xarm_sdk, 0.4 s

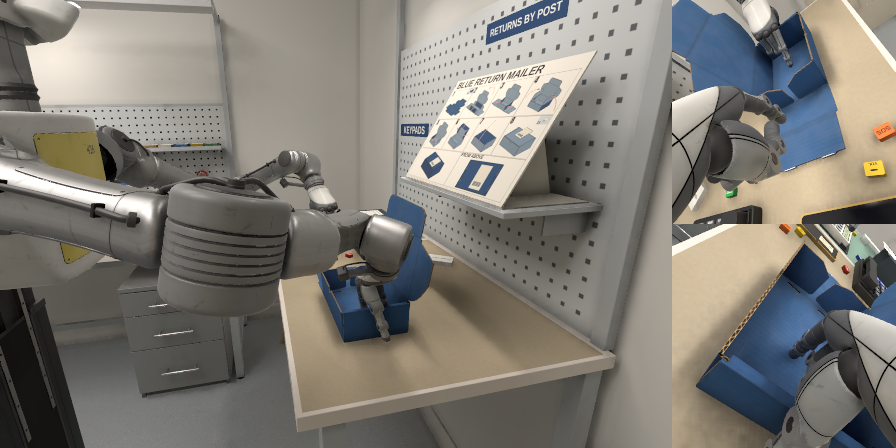R 661 -108 19, 9 -8 -99, 1 100 -8, 73, tips 9 -10 133, 15 113 134, 7 47 80, -11 43 71. L 628 271 104, 9 0 -100, -28 96 -2, 0, tips 27 -84 103, 31 -119 131, 5 -43 69, -11 -41 63. Base. Camera 454 -728 425, 20 94 -28, 98 -21 -2
right.set_servo_cartesian([660.7, -107.6, 19.3, -175.4, 5.4, -179.9])
right.set_gripper_position(602)
right.move_thumb(8.8, -9.9, 132.9)
right.move_index(15.4, 112.6, 133.8)
right.move_middle(6.8, 47.0, 80.5)
right.move_ring(-10.6, 43.4, 71.5)
left.set_servo_cartesian([627.8, 270.6, 103.6, -178.8, 5.0, -163.5])
left.set_gripper_position(0)
left.move_thumb(26.9, -84.1, 102.8)
left.move_index(31.2, -118.6, 131.0)
left.move_middle(5.4, -43.5, 69.3)
left.move_ring(-10.6, -40.9, 63.0)
base.move(0.0, 0.0, 0.0)

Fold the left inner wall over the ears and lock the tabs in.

right.set_servo_cartesian([660.7, -108.2, 6.4, -174.1, 5.0, -179.9])
right.move_thumb(9.0, -9.6, 133.1)
right.move_index(16.5, 112.0, 134.2)
right.move_middle(6.7, 47.0, 80.4)
right.move_ring(-10.6, 43.4, 71.4)
left.set_servo_cartesian([630.1, 270.6, 101.8, -178.8, 4.8, -163.6])
left.move_thumb(27.3, -85.0, 101.8)
left.move_index(31.3, -119.2, 131.2)
left.move_middle(5.5, -43.0, 69.2)
left.move_ring(-10.6, -40.4, 63.5)
base.move(-0.2, 0.2, 0.0)
